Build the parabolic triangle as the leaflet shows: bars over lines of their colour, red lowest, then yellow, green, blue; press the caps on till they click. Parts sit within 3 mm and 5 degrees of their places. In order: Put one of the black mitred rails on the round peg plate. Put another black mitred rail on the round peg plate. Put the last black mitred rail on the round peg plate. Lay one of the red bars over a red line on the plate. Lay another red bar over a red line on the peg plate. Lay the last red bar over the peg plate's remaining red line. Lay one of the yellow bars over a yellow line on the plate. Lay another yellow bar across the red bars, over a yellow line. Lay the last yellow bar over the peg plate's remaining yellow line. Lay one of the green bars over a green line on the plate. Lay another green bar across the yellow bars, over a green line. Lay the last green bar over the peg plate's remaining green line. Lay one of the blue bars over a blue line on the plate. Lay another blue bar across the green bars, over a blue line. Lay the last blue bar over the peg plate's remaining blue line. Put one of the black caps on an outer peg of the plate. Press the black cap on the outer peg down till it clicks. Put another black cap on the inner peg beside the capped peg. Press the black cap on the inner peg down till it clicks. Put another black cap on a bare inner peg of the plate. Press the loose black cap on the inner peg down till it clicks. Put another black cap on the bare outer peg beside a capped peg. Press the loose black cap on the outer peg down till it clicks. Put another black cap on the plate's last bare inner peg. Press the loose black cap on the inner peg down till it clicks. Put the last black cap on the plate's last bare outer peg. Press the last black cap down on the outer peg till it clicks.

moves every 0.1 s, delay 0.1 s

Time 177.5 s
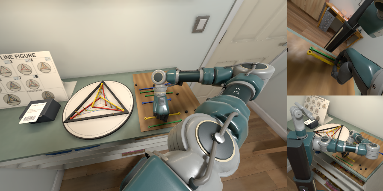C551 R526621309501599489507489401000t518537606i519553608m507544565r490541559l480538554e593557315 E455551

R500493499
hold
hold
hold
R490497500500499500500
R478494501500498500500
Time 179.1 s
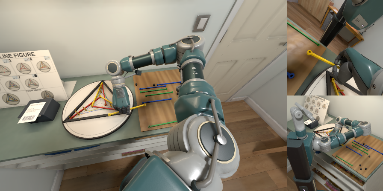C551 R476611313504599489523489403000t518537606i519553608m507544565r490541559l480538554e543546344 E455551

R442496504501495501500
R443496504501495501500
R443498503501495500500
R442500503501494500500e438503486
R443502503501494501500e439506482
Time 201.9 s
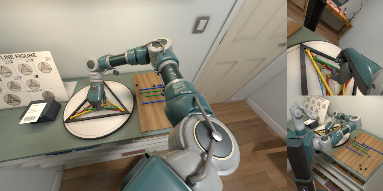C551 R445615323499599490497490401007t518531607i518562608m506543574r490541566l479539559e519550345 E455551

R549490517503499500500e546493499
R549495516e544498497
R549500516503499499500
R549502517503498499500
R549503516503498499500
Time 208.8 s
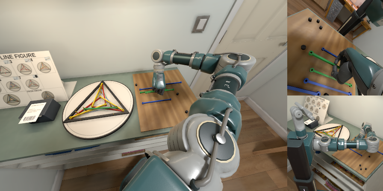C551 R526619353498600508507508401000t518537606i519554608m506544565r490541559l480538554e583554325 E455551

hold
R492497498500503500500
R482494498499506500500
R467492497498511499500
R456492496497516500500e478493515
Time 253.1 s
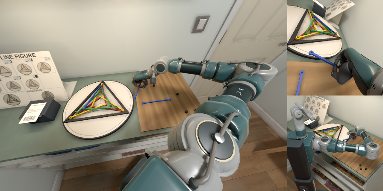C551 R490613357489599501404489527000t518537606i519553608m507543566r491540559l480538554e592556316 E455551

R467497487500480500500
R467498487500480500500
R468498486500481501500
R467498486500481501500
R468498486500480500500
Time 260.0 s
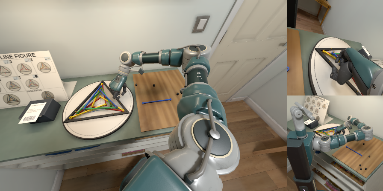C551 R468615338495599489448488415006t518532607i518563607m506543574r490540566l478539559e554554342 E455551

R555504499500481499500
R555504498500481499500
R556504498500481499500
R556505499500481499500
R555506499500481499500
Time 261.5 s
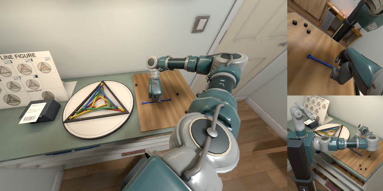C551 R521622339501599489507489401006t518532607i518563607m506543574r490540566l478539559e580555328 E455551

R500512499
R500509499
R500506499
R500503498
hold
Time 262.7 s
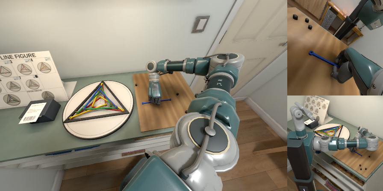C551 R520628338501599489507489401000t518536607i518559608m506543574r490540566l478539559e578555329 E455551

Rt500501500i500495500
Rt500498499i500499499
Rt501505496i501494495m500500499r500500498l501500499
Rt502512492i503488491m500500497r500500497l501501498
Rt502517489i503484489l501501497
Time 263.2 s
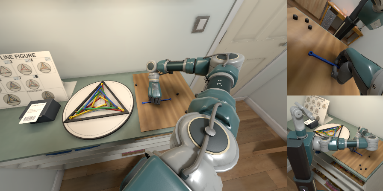C551 R521628338501599489507489401000t518536606i519554608m506543574r490540566l479539559e578555329 E455551

Rt502516490m500500497r500500497
Rt502517490m500500497r500500497l500500498
Ri503484489m500500497r500500497l500500498
Rm500500497r500500497l500500498
Rt502517489m500500497r500500497l500501498
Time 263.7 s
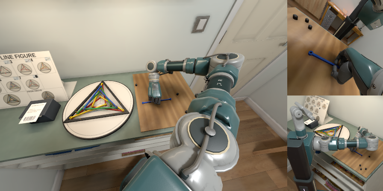C551 R520628338501599489507489401000t518537606i520554608m506543569r490540561l479540555e578555329 E455551

Rl502498500
hold
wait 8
R500497499
R500494499
R500491499
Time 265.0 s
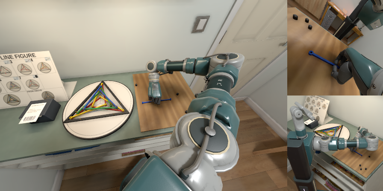C551 R521627338501599489507489401000t518537606i519554608m506543566r490540559l480538554e578555329 E455551

R500488499
R500486499
R500486498
R500487498
R499488499
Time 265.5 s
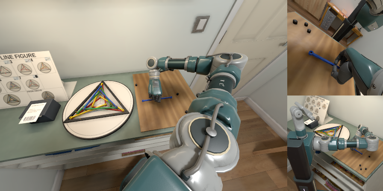C551 R521622338501599489507489401000t518537606i519554608m506543566r490540559l480538554e580555328 E455551

hold
hold
R500499498
hold
R499499498
R493497497500503500500
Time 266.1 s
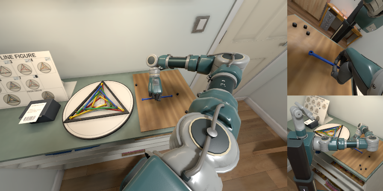C551 R520619338502599489507489401000t518537606i519554608m506543566r490540559l480538554e580555327 E455551

R485494496500507500500
R471491493500513500500
R458490490500517500500
R449491488500518500500
R446492488500516501500
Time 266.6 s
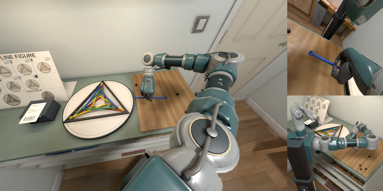C551 R507615335500599488488489401000t518537606i519554608m506543566r490540559l480538554e577555330 E455551

R445493487500513501500
R445493487500510501500
R444493486
R444494487
R444495487501498501500
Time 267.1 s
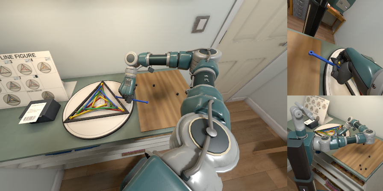C551 R479612329498599488471488405000t518537606i519554608m506543566r490540559l480538554e563555338 E455551

R444496487501495501500
R444497487500490501500
R444498487500486501500
R447500487501483501500
R450501488501482500500e430480499
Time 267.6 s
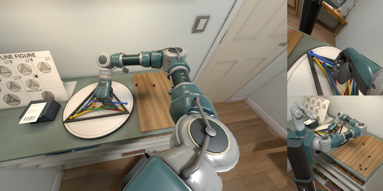C551 R450611323499599488487488402000t518537606i519554608m506543566r490540559l480538554e534558345 E455551

R455501489500481500500e432480493
R461501491501482501500e440491490
R473506492500485501500
R483505496501491501500
R493504497501495500500
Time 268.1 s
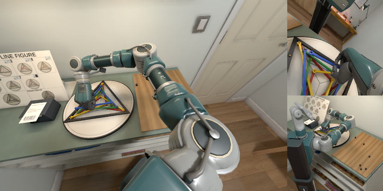C551 R432612319502599488517488402000t518537606i519554608m506543566r490540559l480538554e503553342 E455551

R498501498
hold
R499500499
hold
hold
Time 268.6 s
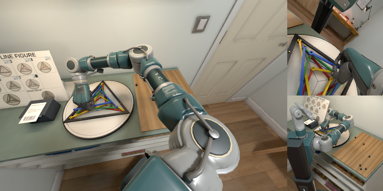C551 R430613319502599488520488403000t518537606i519554608m506543566r490540559l480538554e499554341 E455551

R500501498
R499503499
R499503499
R500503499500500499500
R500503499
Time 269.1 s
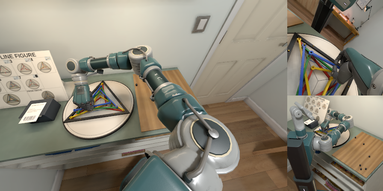C551 R430614319502599488519488403000t518537606i519554608m506543566r490540559l480538554e499555341 E455551

R500504499
R500504498
R501504498
hold
R500501499
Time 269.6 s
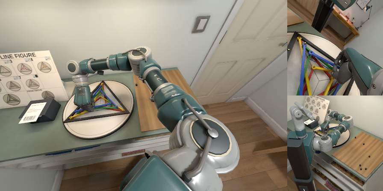C551 R430617319503599488519488403000t518537606i519554608m506543566r490540559l480538554e498556341 E455551

hold
hold
R500504499
R500508499
R500507499
hold
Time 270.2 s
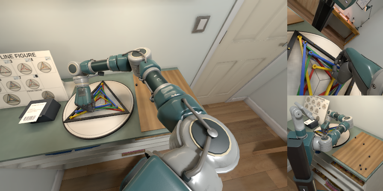C551 R430619319503599488519488403000t518537606i519554608m506543566r490540559l480538554e498557341 E455551

hold
Rt502513492i503488492l499500500
Rt501505498i501495498l499500500
Rt500499500i500501500l501500500
Rt500498500l501500500
Rt500497500i500502500
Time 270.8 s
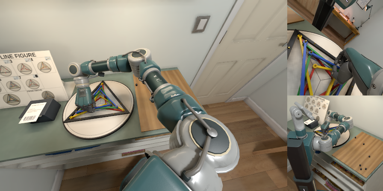C551 R430619319503599488519488403000t518536606i519554608m506543566r490540559l479538554e498558341 E455551

Rt500497500i500502500
Rt500495500i499507499m500500501r500500501l500500501
Rt500498500m500500504r500500502l500500502
Ri499505500m500500506r500501505l500501504
Rm500500506r500500505
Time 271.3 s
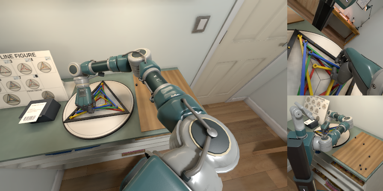C551 R430619319503599488519488403006t518532606i518561607m506543569r490540560l479538555e498558340 E455551

Rm500500502r500501503l500501503
Rm500500502r500500502
Rr500500502
Rl500500501
hold
Rt500497501i500502500
R500496498t500495501i500504500
R501491499t500496500
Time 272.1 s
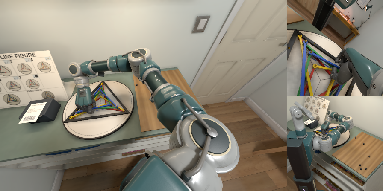C551 R430619319503599488519488403006t518532606i518563608m506543574r490540566l478539560e498557340 E455551

R507487505500503500500e509490504
R515486513500506500500
R526489526501511500500
R534493536501514501500
R540498541501517500500e548497509
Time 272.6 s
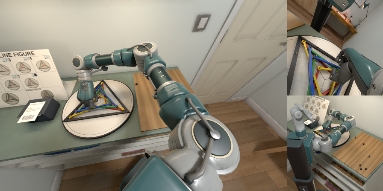C551 R435612325502599489511488401012t518528606i518566608m506543574r490540566l478539560e506552343 E455551

R540501540501517500500e545497506
R539502539501517500500e543499503
R539505539501516500500e540503501
R540504541502516499500e536501499
R540504541502517499500
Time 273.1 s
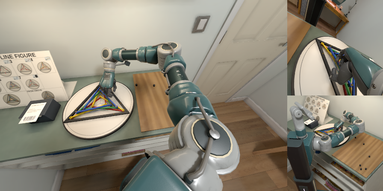C551 R455614346498599490482490402012t518528606i518566608m506543574r490540566l478539560e530553346 E455551

R540505540502517499500
R540506540502516500500
R539507540501516499500e522503495
R537507538501516499500e515502497
R528508529501512499500e509502497
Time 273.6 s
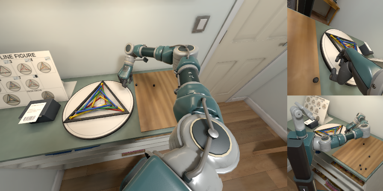C551 R475618368497600493454493412012t518528606i518566608m506543574r490540566l478539560e545555344 E455551

R519507518502508500500
R509504508
hold
hold
hold
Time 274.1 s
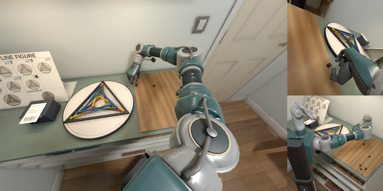C551 R484621377496600495443494418012t518528606i518566608m506543574r490540566l478539560e548556343 E455551

hold
R504507495500501499500
R508513491
R508515492
R503512496
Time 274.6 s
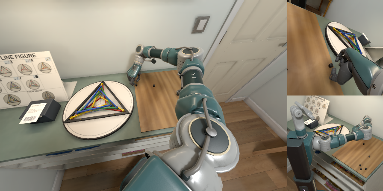C551 R485624376498600495442495419012t518528606i518566608m506543574r490540566l478539560e550557342 E455551

R500509499
R499507499
hold
R500500498
hold
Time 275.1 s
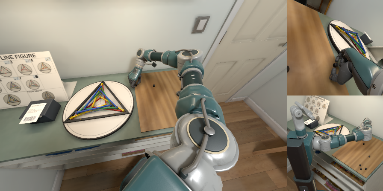C551 R486629375497600495442494419012t518528606i518566608m506543574r490540566l478539560e550559342 E455551

hold
Rt500503500i500497500
Rt500505500i500495500
Ri500495500
Ri501495500
Ri501495500
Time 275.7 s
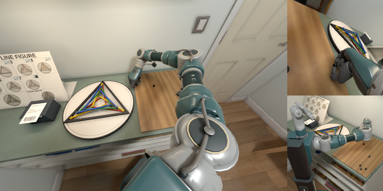C551 R486629375497600495442494419005t518532606i518562608m506543574r490540566l478539560e550559342 E455551

Rt500501500i501495500
Rt500499500i500499499
Rt500502498i500498497m500500498r500500498l500501498
Rt500503498i500497497m500500497r500500497l501500497
R500497499t501504498i501495498m500500497l501501497
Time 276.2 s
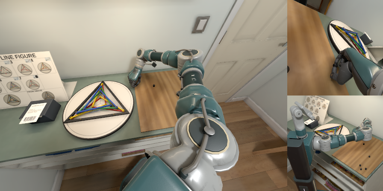C551 R486629375497600495442494419004t518532606i518559607m506543573r490540565l478539559e550559342 E455551

R500494498i501495499m500500497r500500497l501501497
R500490498t500503499m500500497r500500497
R500488498m500500497l500500498
R500486499m500500497r500500497l500500498
R500486498
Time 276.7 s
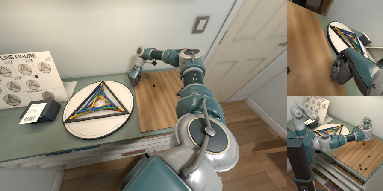C551 R486625375497600495442495419003t518533606i519559608m506543568r491540561l479540555e551558342 E455551

R500486498m500500497r499501497l500501498
R500488498
R500493499
Rm500501498r500501498l500501498
R500499499
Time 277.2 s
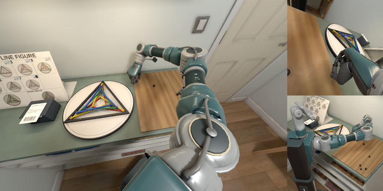C551 R486620375497600495442495419003t518533606i519559608m506543564r490541558l478541552e552556342 E455551

hold
R499498498m500501499r500502499
R492496497e494496502
R482493495
R467490492
R456490490
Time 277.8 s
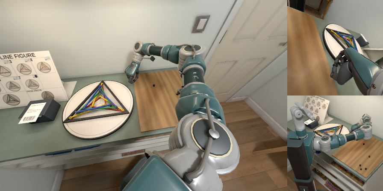C551 R481617374497600495442495419003t518533606i519559608m506545562r490543555l478542551e550554343 E455551

R450492489
R449493489e462499506
R449493489500500501500e461498504
R449493489e459500502
R450495488e459501500
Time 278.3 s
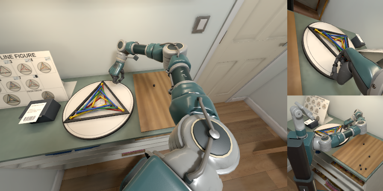C551 R456614370497600495442494419003t518533606i519559608m506545562r490543555l478542551e533553346 E455551

R450496488e456501498
R451497489e452503496
R453498490e453505493
R464500491500500501500e462505493
R477502493
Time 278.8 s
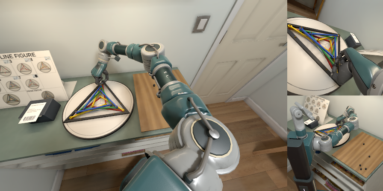C551 R431612365497600494442494418003t518533606i519559608m506545562r490543555l478542551e511554344 E455551

R490502497
R496501498
hold
hold
hold
R500502499
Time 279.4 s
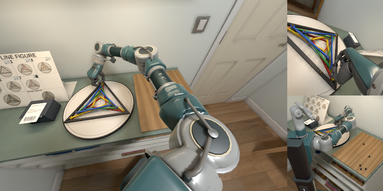C551 R426614364497600494442493419003t518533606i519559608m506545562r490543555l478542551e505556343 E455551

R499504499
R499505498
R500504498
R501503498
R501503499
